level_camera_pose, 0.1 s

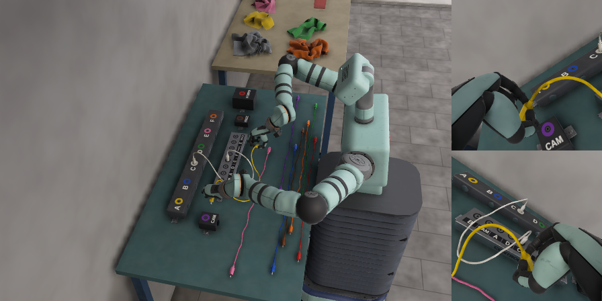R 64 1262 1327, -8 98 -20, -93 0 37, 2, tips 15 28 90, 15 49 92, 5 37 53. L -115 1254 1063, -9 95 29, 97 15 -18, 3, tips 15 -28 89, 16 -48 91, 5 -38 52. Base. Camera 2275, -4 69 72, 100 5 0
R516815582492598480407500537002t500500500i500500500m500500500 L471814516491595529597515482003t500500500i500500500m500500500 B500500500

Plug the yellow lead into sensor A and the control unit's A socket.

R509813577486593467407499536000t502515492i503485491 L466811522493590543598513488000t502485492i502515490
